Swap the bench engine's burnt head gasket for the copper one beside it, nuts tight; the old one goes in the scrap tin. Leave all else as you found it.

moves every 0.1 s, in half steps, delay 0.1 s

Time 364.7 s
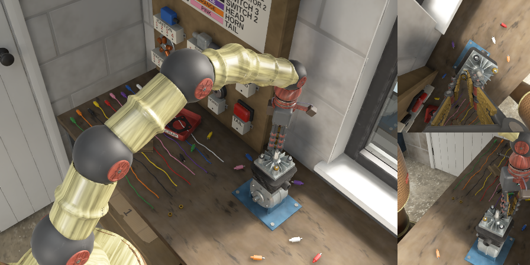C547 R567763483500600500485500401015e497645421

hold
hold
hold
hold
R497496497500548500500
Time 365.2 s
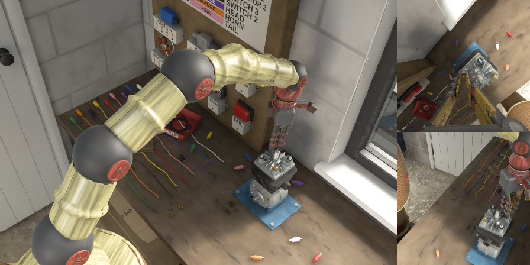C547 R567763484500600501496501400012e497645421

R497496497498598501500
R497496497498614501500
R497496497500616500500
R497496497500616500500
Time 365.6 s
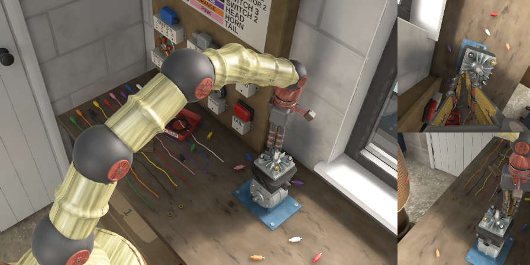C547 R567763484500600500443500418012e497645421

R497496497499616503500
R497496497499616503500
R496496495501618502500
R496496495500616500500
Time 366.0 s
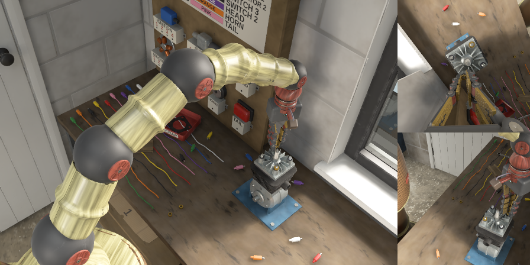C547 R568763484500600500400500502012e497645421

R496496495499616503500
R494496496499616503500
R494496496501616502500
R494496496501616502500
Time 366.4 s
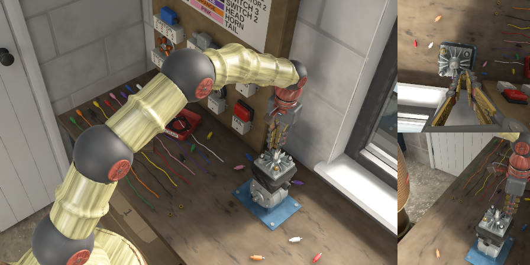C547 R568763484500600500429500571012e497645421

R495496498499616503500
R495496498499616503500
R495496498501616502500
R495496498501616502500
